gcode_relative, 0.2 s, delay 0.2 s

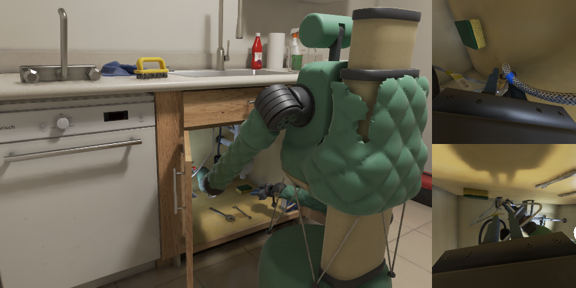R 639 -126 93, 91 18 -38, -29 92 -27, 20. L 905 -60 34, 14 -72 -68, 33 68 -66, 24. Base. Camera -742 990 906, 82 -50 -28, -52 -85 1

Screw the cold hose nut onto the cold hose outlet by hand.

T2 G91 G1 X-0.1 Y0.1 Z0.2 A10.1 B-4.5 C-0.2 S8.3
